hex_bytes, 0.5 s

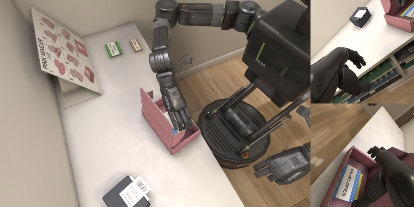R 51 679 353, -6 100 -4, 48 0 -88, 96, tips 15 -36 107, 21 130 107, 4 128 110, -13 124 109, -31 120 89. L 322 637 128, 0 100 0, 94 0 34, 43, tips 15 -18 124, 23 -76 125, 7 -76 125, -10 -40 66, -22 -39 59. Base. Camera 781, -4 86 50, 100 5 0

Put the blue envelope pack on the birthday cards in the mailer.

8118028F58008008000008008418508017A884D8037A58528007F281E81F7BC84F8008008008008008008D2800800800800800800800800800800800800800800800800800800
